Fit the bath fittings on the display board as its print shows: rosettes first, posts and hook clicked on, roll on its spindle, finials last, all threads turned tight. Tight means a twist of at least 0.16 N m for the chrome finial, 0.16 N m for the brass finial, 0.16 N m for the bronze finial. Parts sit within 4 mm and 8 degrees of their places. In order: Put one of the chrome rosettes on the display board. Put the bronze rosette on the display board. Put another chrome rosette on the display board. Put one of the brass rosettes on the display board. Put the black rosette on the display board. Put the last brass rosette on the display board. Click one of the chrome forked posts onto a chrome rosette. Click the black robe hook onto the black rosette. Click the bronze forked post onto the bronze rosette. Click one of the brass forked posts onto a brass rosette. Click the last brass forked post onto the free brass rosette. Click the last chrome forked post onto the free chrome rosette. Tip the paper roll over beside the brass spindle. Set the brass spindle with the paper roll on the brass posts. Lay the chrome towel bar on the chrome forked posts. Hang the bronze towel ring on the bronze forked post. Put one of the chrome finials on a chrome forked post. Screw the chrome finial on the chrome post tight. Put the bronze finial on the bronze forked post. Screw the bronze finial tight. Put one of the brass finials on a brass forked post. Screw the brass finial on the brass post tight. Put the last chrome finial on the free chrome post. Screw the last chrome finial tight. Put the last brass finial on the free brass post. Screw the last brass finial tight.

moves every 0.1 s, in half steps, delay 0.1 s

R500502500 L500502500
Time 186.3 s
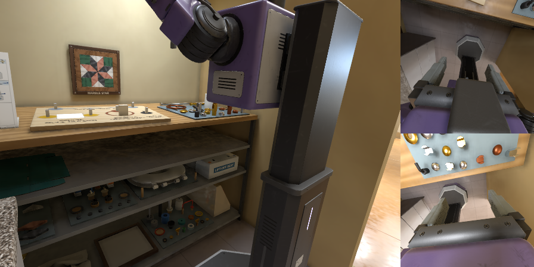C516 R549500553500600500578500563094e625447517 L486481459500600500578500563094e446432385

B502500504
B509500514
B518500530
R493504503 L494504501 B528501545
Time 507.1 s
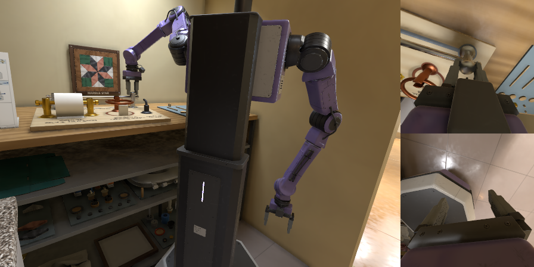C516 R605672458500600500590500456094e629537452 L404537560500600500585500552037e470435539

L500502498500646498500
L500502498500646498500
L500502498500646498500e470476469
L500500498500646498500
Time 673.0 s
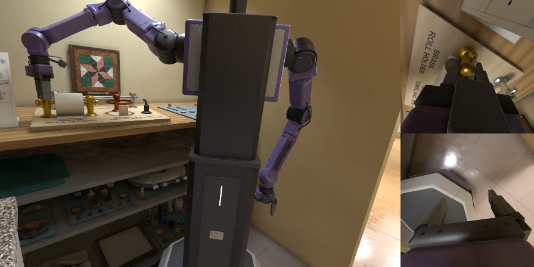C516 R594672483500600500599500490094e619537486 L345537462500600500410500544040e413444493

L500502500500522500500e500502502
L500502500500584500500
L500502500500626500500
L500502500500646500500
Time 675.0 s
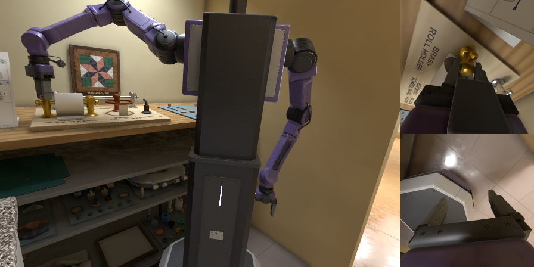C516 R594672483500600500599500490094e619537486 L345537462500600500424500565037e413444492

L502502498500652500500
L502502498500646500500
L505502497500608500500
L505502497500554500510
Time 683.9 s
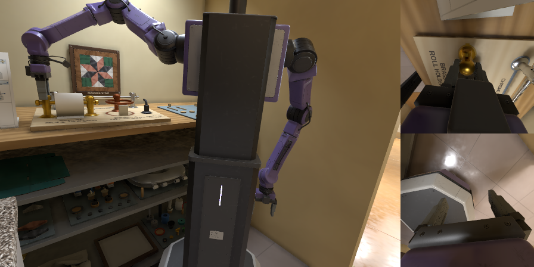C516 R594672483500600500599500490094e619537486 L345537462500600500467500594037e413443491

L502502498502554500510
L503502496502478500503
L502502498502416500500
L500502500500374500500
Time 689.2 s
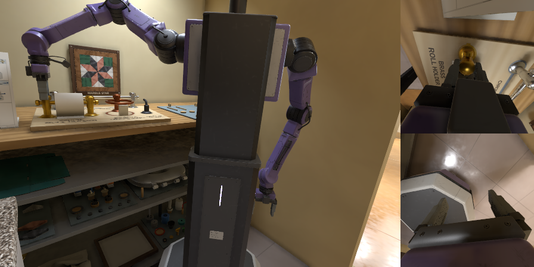C516 R594672483500600500599500490094e618537486 L345537462500600500458500591037e413443492

hold
hold
hold
hold
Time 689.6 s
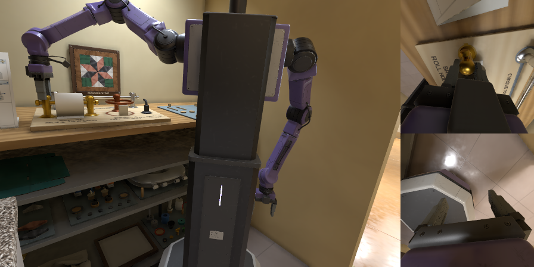C516 R594672483500600500599500490094e618537486 L345537462500600500473500596037e413443491

L500500500502534500500
L500500500502562500500e501496494
L500500500502562500500
hold
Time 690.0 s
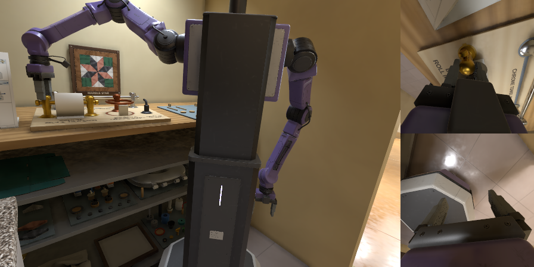C516 R594672483500600500599500490094e619537486 L345537463500600500496500600037e413442490

hold
hold
hold
hold
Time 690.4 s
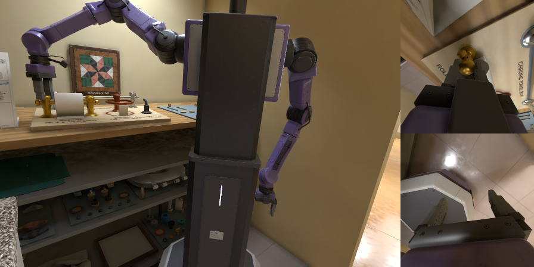C516 R594672483500600500599500490094e619537486 L345537463500600500503500600037e413442490

hold
L500500500502492500510
L500500500502454500503
L500502500502408500500
L500502500500372500500
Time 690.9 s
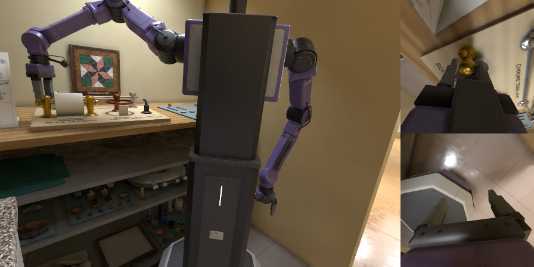C516 R594672483500600500599500490094e619537486 L345537462500600500492500600047e413442490

L500504500500354500500
L500502500500350500500
L502502500500356500500e501516520
L502502500500394500500
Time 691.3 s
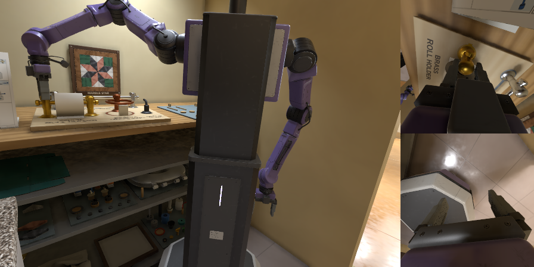C516 R594672483500600500599500490094e619537486 L345537462500600500424500565040e413444493

L500502502500442500460
L500502502500502500500
L497502504500548500500
L497502504502576500500
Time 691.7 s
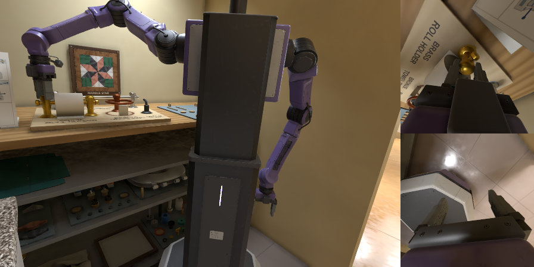C516 R594672483500600500599500490094e619537486 L345537462500600500408500540037e413446495

L497502504502590500500
L497502504502594500500
L499502504502594500500e501492492
L500502502502594500500
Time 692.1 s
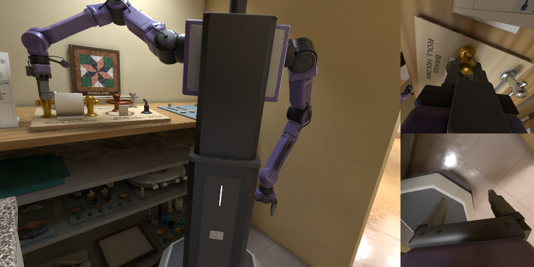C516 R594672483500600500599500490094e619537486 L345537462500600500440500580037e413444492

L500502502502594500500
L500502502502594500500
L500502502502588500500
L500502500502564500500
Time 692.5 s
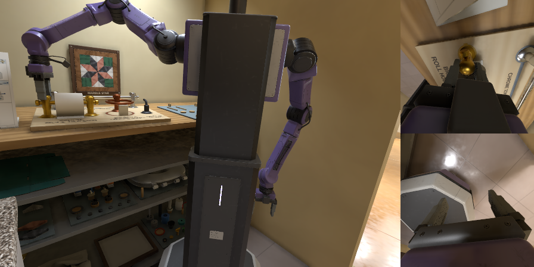C516 R594672483500600500599500490094e619537486 L345537463500600500481500598037e413443492

hold
L500502500502514500500
hold
L500502500502502500500
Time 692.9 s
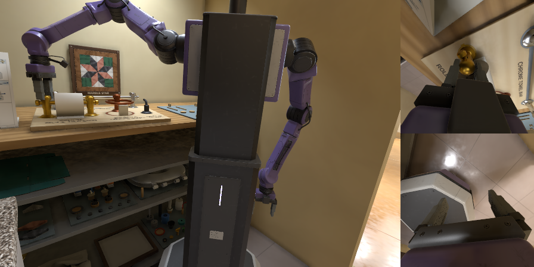C516 R594672483500600500599500490094e619537486 L345537463500600500503500600037e413442490

hold
hold
L500502500502454500510
L500502500502408500504
L502502500500368500500
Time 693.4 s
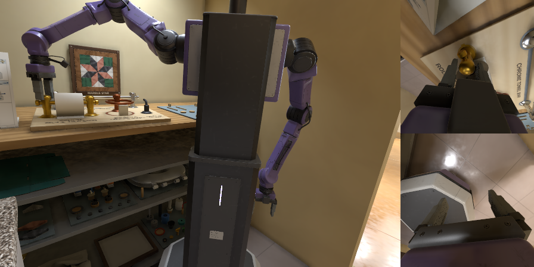C516 R594672483500600500599500490094e619537486 L345537463500600500493500600044e413442490

L502502500500354500500
L500502500500348500500e500518524
L500500500500354500500
L500502500500392500500
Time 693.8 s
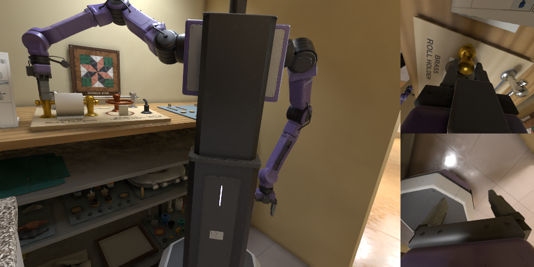C516 R594672483500600500599500490094e619537486 L345537462500600500418500558041e413445494

L500502500500444500460
L500502502502504500500
L497502504502548500500
L497502504502576500500
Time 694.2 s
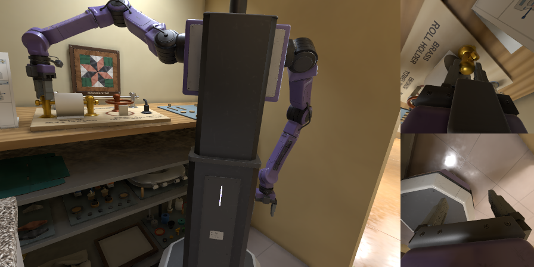C516 R594672483500600500599500490094e619537486 L345537462500600500410500544037e413445494

L497502504502588500500
L497502504502594502500e501492492
L498502502502594502500
L500502502502594502500
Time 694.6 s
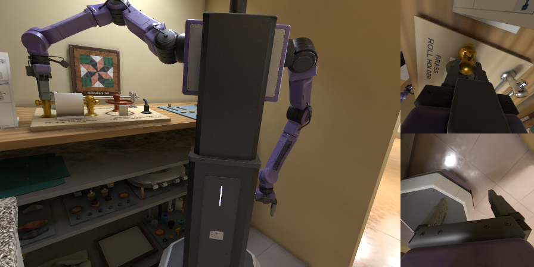C516 R594672483500600500599500490094e619537486 L345537462500600500441500580037e413444493

L500502502502592500500
L500502502502592500500
L500502502502588500500
L500502500502564500500
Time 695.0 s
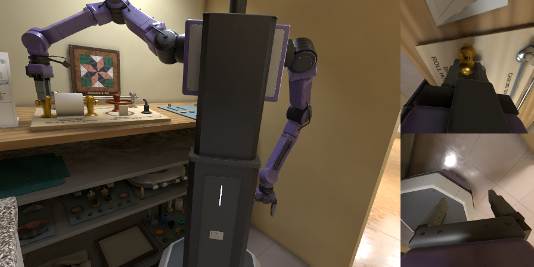C516 R594672483500600500599500490094e619537486 L345537463500600500481500598037e413443492

hold
L500500500502514500500
hold
hold
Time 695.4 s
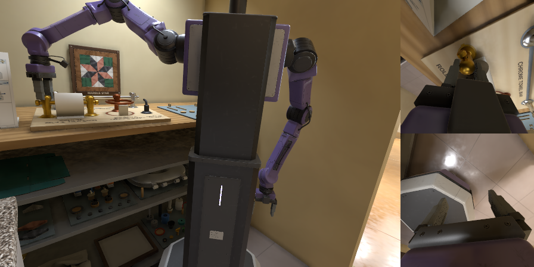C516 R594672483500600500599500490094e619537486 L345537463500600500503500600037e413442490

hold
L500500500502454500510
L500500500502408500503
L500502500502368500500e501516520
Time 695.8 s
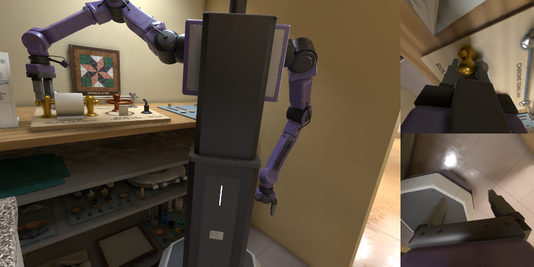C516 R594672483500600500599500490094e619537486 L345537463500600500485500599042e413442491

L502504500500354500500
L500504500500348500500
L500502500500356498500
L500502500500394500500
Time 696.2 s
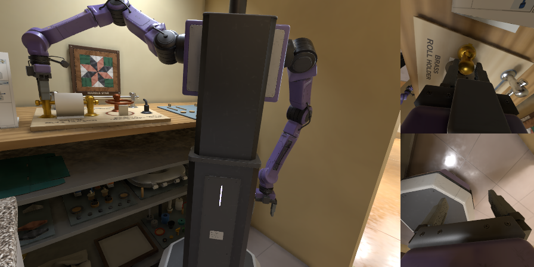C516 R594672483500600500599500490094e619537486 L345537462500600500418500557040e413445494

L500502502500444500460
L500502502500502500500
L498502502500548500500
L497502504502576500500e501494494
